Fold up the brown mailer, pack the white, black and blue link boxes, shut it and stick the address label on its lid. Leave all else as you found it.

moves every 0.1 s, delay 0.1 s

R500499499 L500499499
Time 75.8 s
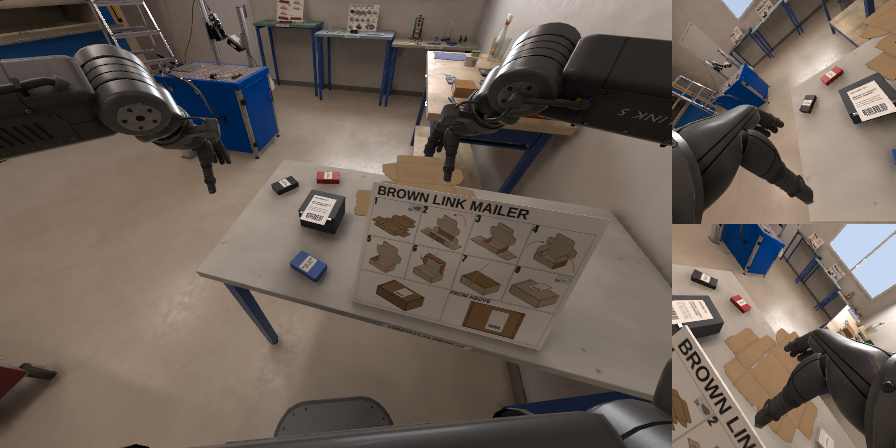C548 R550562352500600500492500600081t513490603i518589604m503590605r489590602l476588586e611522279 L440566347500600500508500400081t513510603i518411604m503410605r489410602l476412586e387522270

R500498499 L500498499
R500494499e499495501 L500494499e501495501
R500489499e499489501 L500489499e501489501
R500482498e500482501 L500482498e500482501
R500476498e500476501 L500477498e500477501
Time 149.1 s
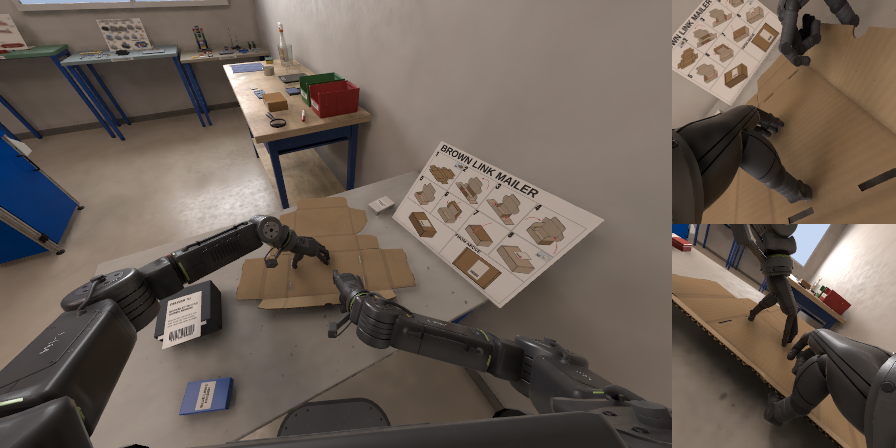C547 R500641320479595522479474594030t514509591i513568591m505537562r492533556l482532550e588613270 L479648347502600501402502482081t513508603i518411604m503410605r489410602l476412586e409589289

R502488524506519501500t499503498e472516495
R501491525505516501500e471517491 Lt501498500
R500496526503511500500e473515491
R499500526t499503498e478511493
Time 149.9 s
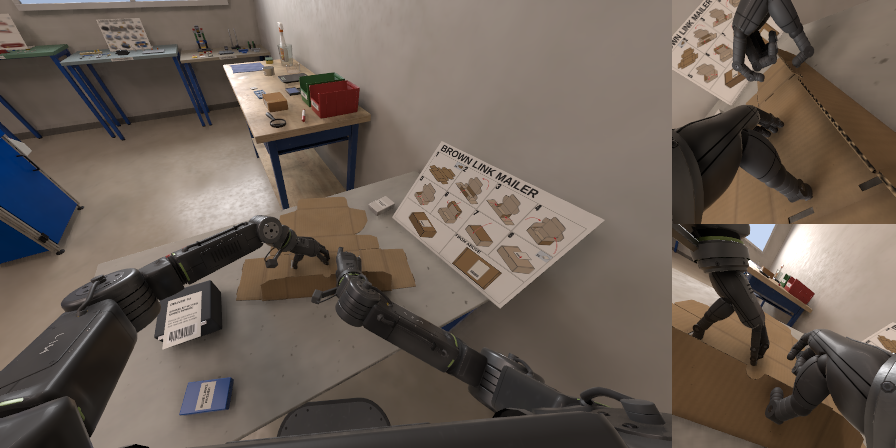C547 R501638337485593534505466594027t513512590i513568591m505537562r492533556l482532550e573621267 L479649347502600501402502482081t513508603i518411604m503410605r489410602l476412586e409589289

R499508511
Rt500500499 Lt500499500
R500500501
R501497496 Lt501499500
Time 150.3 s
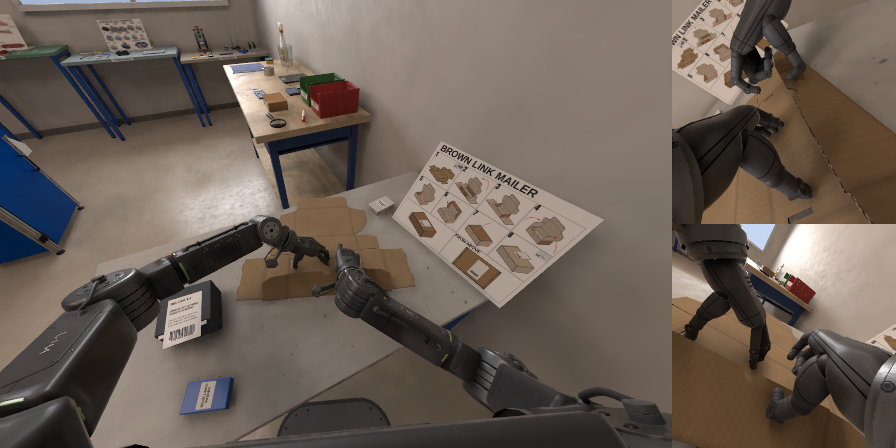C547 R500640341485593534505466594028t512512590i513568591m505537562r492533556l482532550e572621268 L479649347502600501402502482081t512507603i518411604m503410605r489410602l476412586e409589290

R501493489t500500499e500504489
R501491482e497508480
R501491476t500499500e494511472
R502493473e493512467
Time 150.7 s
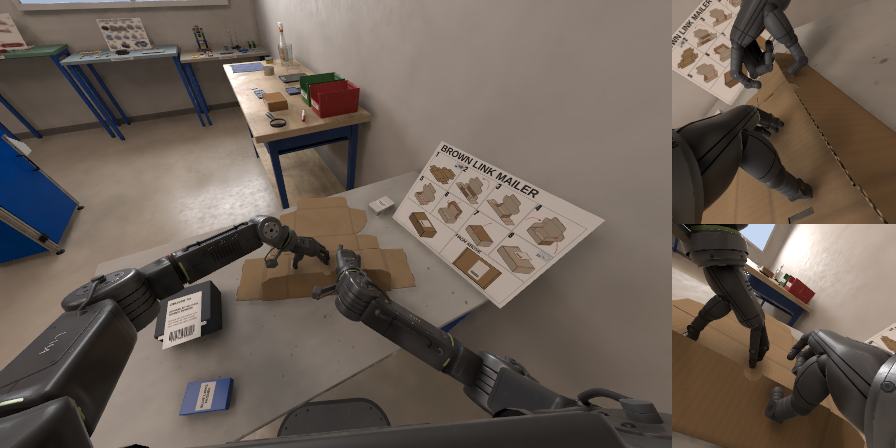C547 R501639338485593534505466594027t513513590i513568591m505537562r492533556l482532550e572622265 L479649347502600501402502482081t513508603i518411604m504411605r489410602l476412586e409589289

R502497473t500498500e493511464 Lm501511502
R504499473501500500500t500499500i500497500e494509461
R516496472503496498500t500503500e507505456
R530490471505493496500t500505499i500496499m500500498r500500498l500501498e529496458
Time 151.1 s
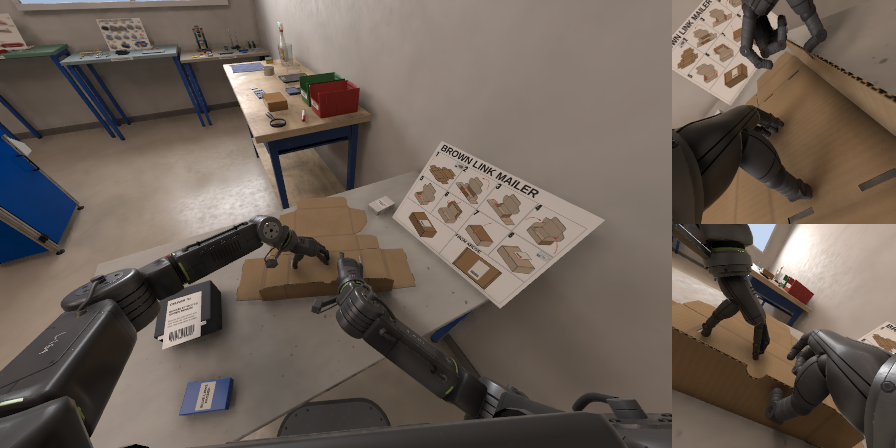C547 R501636330484593534505466594028t513511590i513568591m505537562r492533556l482532550e570626254 L479648347502600501402502482081t513508603i518411604m504411605r489410602l476412586e409589289

R542489470507490494500t501506499i501495499
R547492470508489494500t501506499i501495499m500500497r500500498 Lm501511502
R550499471508489494500t501505499i501495499r500501498l500500498
R551506473508489494500t500500501i500497501m500500502r500500502l500499502
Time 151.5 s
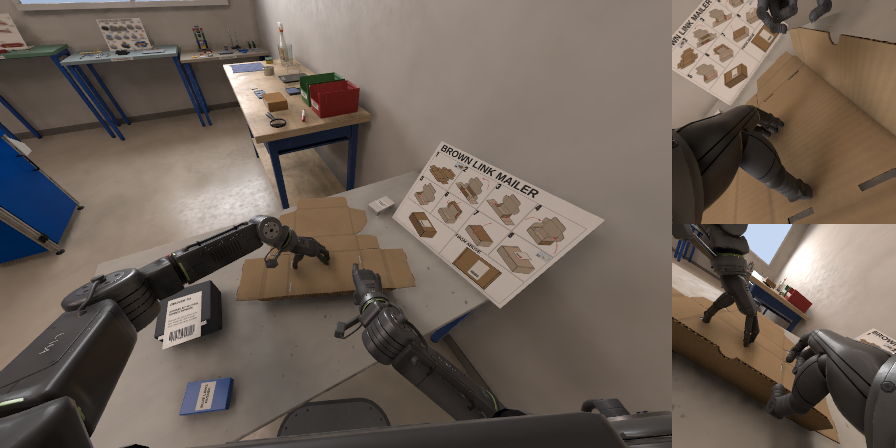C547 R511634321485591538496461592021t513516590i514562590m505537561r492534554l482533549e583622241 L479649347502600501402502482081t513508603i518411604m504411605r489410602l476412586e409589289

R550511475508489494500t500500501i500497501
R546517479508489494500t500502501i500497501e557448476
R534532492506491496500i500498501
R520545505t501504499i501497499l501500499 Lm501510502
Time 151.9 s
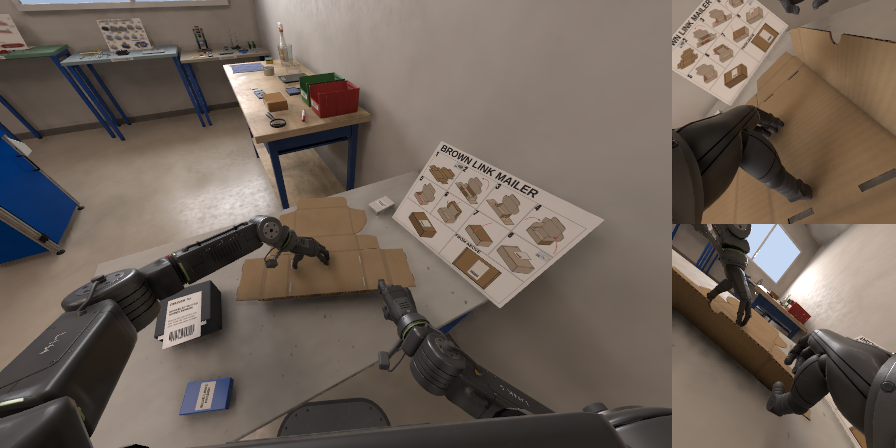C547 R530636312486588546480452586016t514519590i514558591m505537562r492533555l482532550e604607231 L479649347502600501402502482081t513508603i518411604m503411605r489410602l476412586e409589289

R508540510501497499500t501510497i502490496m500500498r500500498l501501498
Rt501500500i500499500m500500501r500501500l501500500
R500508502t500504499i500496499m500500499r500500499l500500499 Lt501498500
Rt500496502i499505503m500500501r500500501l500500501
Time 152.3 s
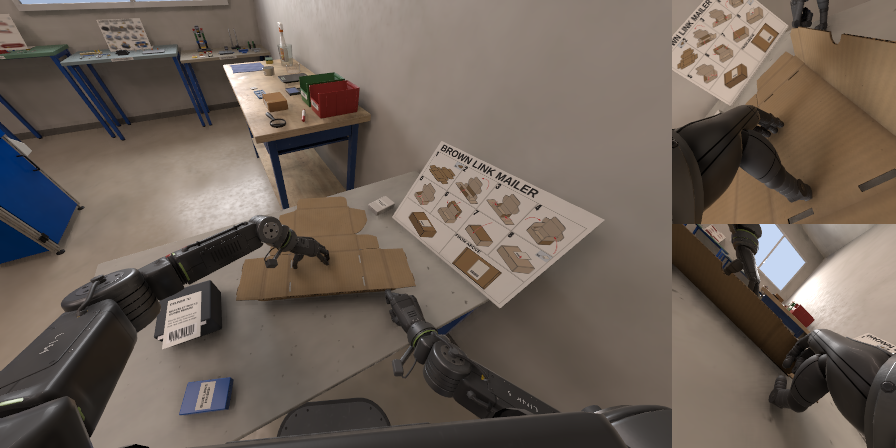C547 R535648314485587548475450583005t514526589i516551589m505537561r492534555l482533549e606605229 L479648347502600501402502482081t513508603i518411604m503411605r489410602l476412586e409589289

Lt501498501m501509503
Ri499504501
hold
hold
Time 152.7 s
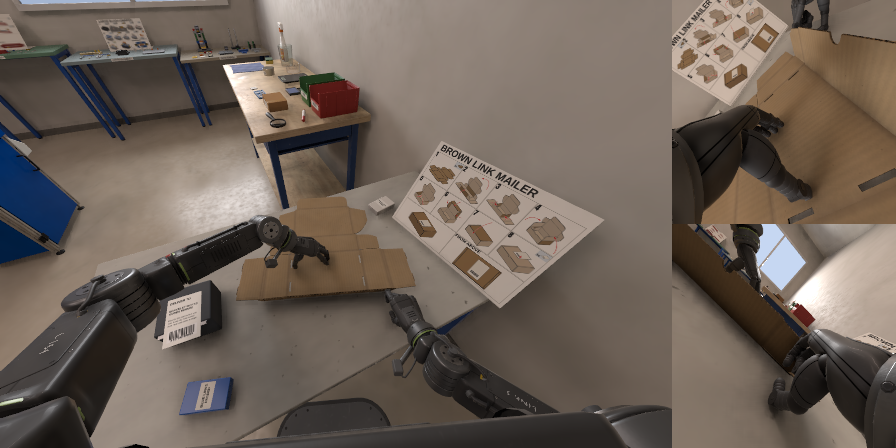C547 R535649314485587548475450583011t514523590i515555592m505537562r492534555l482533550e606605229 L479648347502600501402502482081t513508603i518411604m503411606r489410602l476412586e409589289

Lt501499500
hold
hold
Lm501508502
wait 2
R502500510 Lm501508501
R504499519500501500500t500498500i500502500
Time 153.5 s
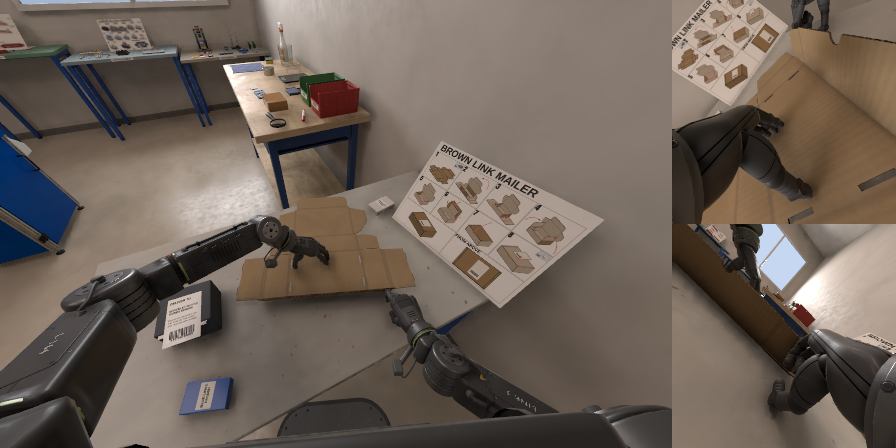C547 R535649314485587548475450583011t514522591i514556591m505537562r492534556l482533550e606605229 L479648347502600501402503482081t513507603i518411604m503411606r489410602l476412586e409589289

R505498524
R503496523498501499500t499497500i499503500 Lt502499500
R500495521497500499500t499496500i499505500 Lm502507502
R496493520495500498500t499497500
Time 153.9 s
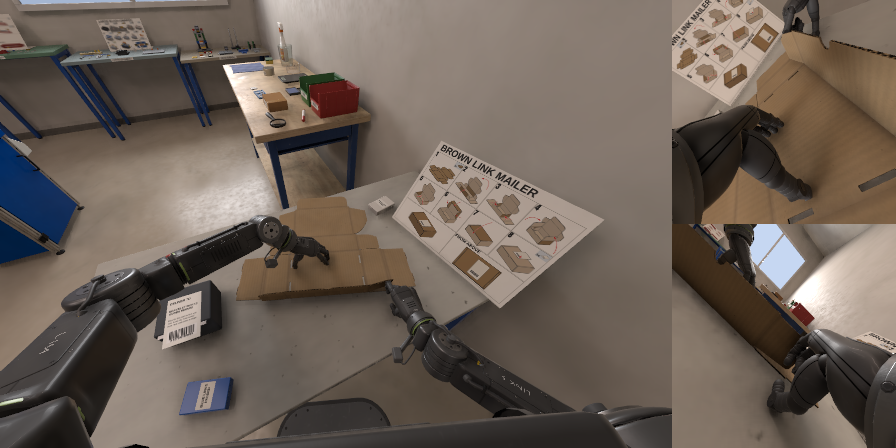C547 R536648319486587548475450583014t514521591i514557591m505537562r492534556l482533550e606606234 L479649347502600501402502482081t513508603i518411604m503411605r489410602l476412586e409589289

R493492519494500498500t500496500i499508500 Lt502498501
R490491517492500498500i499506500
R487489513490500497500t500495500i499509500
R484488508489500497500i499506500 Lt501499500
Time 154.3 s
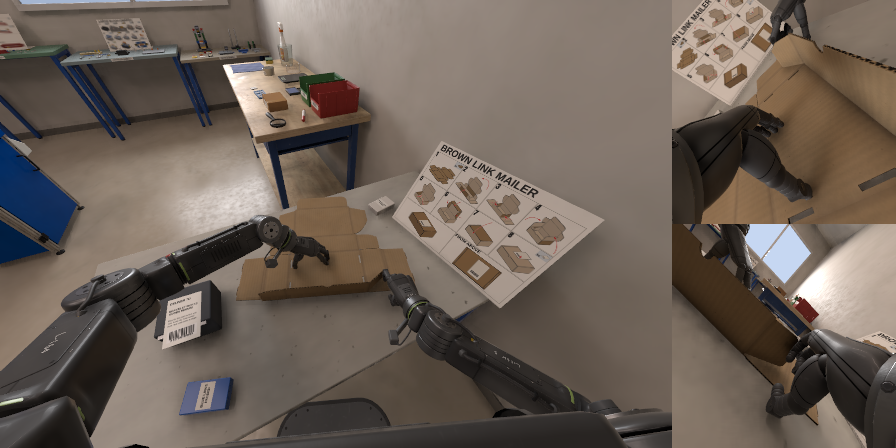C547 R535646326487589543475455586021t514517591i513563591m505537562r492534556l482533550e606606243 L479648347502600501402502482081t513508603i518411604m504411605r489410602l476412586e409589289

R483487503488500496500t499494501i499509500
R483486498487500496500t499496500i499506499e492501530
R484485494486499496500t499493504i499509503e492501529
R484486491485499496500i500507504e490502527
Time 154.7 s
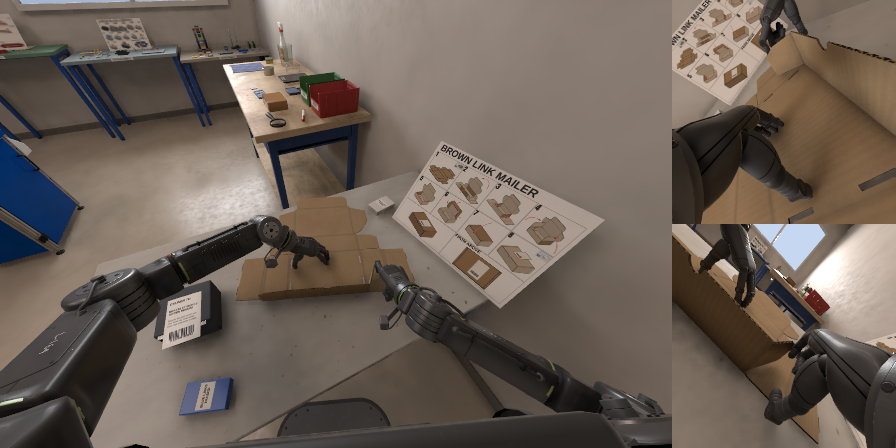C547 R530642328492595530473469591032t513510591i512573591m505537562r492534556l482533550e604607253 L479649347502600501402502482081t513508603i518411604m504411605r489410602l476412586e409589289

R485488491487499496500i500505505 Lt501498501m501507503
R486491493491500497500t500499501i501501503
R486494494495500498500i501498502
R485496494t500502498i501493499 Lt501499500
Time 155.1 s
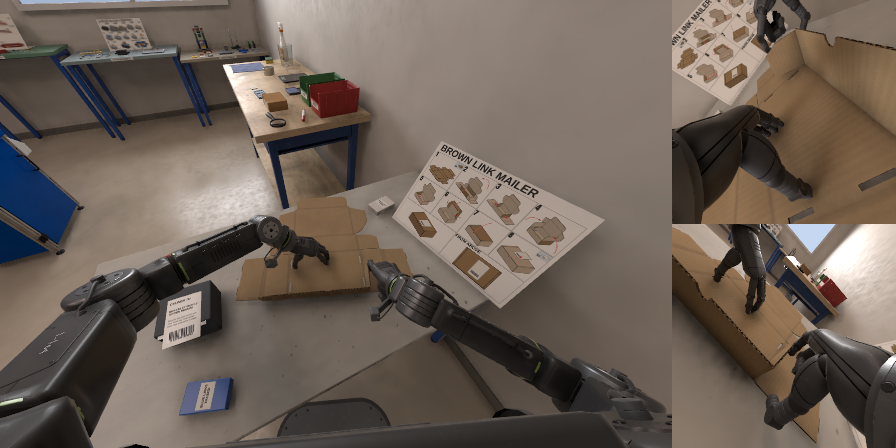C547 R525638325496599516472484595040t512505595i512580596m505537562r492534556l482533550e600608260 L479648347502600501402502482081t513507603i518411604m504411605r489410602l476412586e409589289

R484498495t500502500i501494501
R483500496t500506500i501490500m500500499r500500499l500500499
R483501496t501510500i502487499m500500497r500500497l500500498 Lm500507501
R484502496t501510499i502488498l501500498
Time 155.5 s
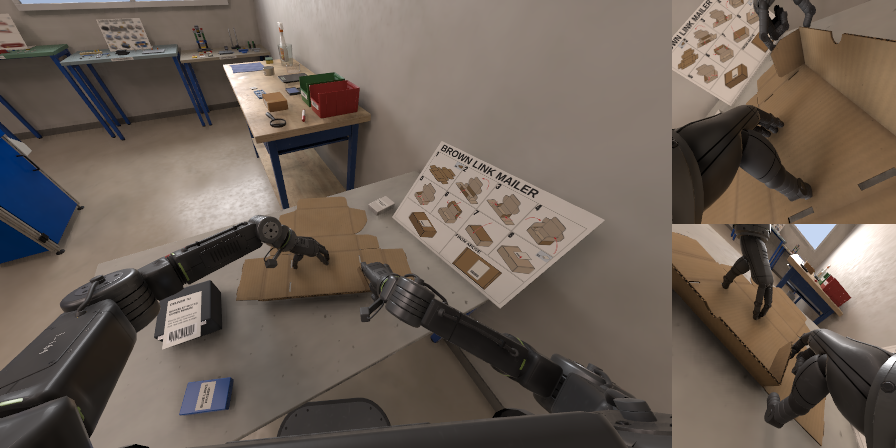C547 R521637323496599514472486595036t512507594i512574597m505537562r492534556l482533550e595612262 L479648347502600501402503482081t513507603i518411604m504410606r489410602l476412586e409589289

R486502496t501510498i501489498m500500497l501500498
R487502496t501509498i501492498m500500497r500500498l501500498
R489502496t501508497i501492496r500500498l500500498 Lm501506502
R490503495t501511494i501491493m500500497r500500498l500500498
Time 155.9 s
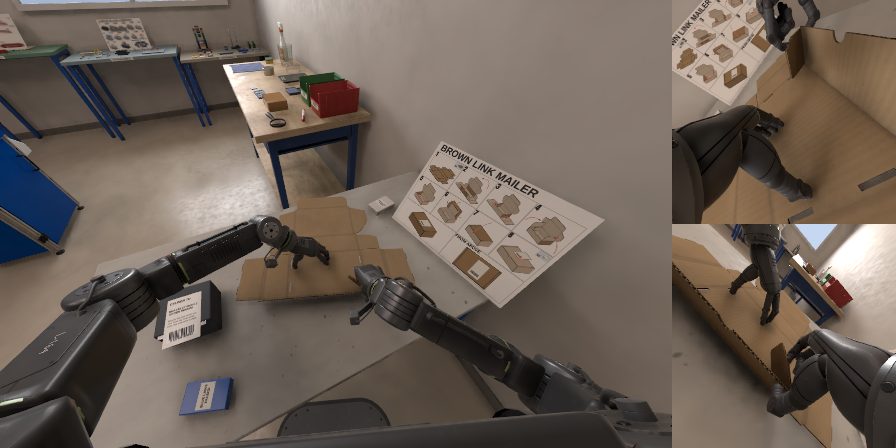C547 R515638322496599514472486595017t513518593i514560595m505537558r492534552l483533547e591614262 L479648346502600501402502483081t513508603i518411604m503411605r489410602l476412586e409589289

R492503495t501506497i501496496r500500498l500500498
R493503496t501504498m500500498r500500498
R494502496i500500501m500500498r500500498l500501498
R495502497t501502500i500498501m500500498r500501498
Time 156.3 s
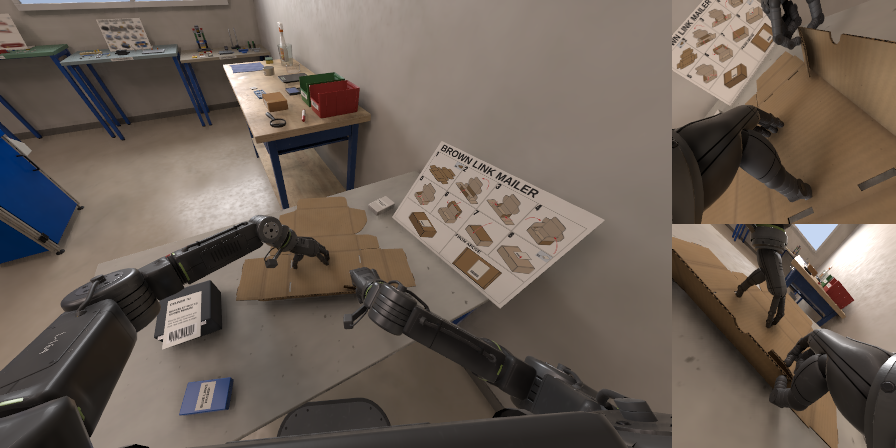C547 R513639320496599514472486595006t514526589i515554590m505537555r492533550l482533545e589616262 L479648347502600501402502482081t513507603i518411604m503410605r489410602l476412586e409589289

R496502498t500502499i500497500m500501498
R497501500t500503499i500496499l500501499
R497501501t500504499r499501499
R498500502i500497500
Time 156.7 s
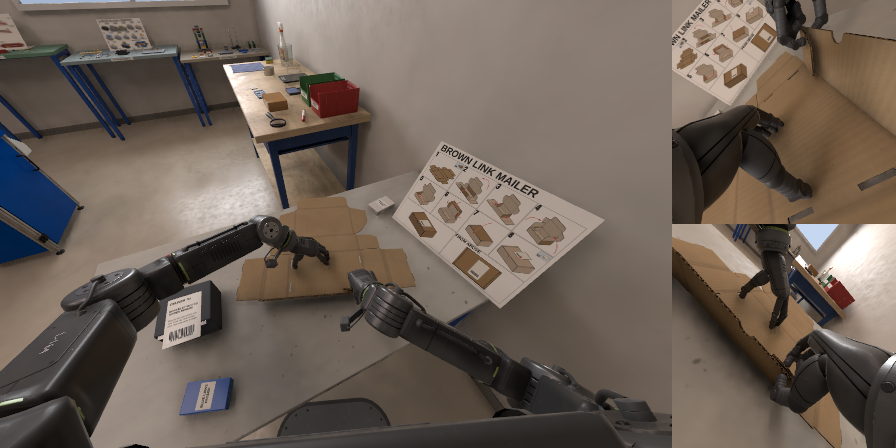C547 R511640320496599514472486595004t515528589i515552590m505538553r492534548l482534543e587617262 L479648347502600501402502482081t513507603i518411604m503410605r489410602l476412586e409589289

hold
hold
R500500501t500501500i500500499
R501499502500499500500
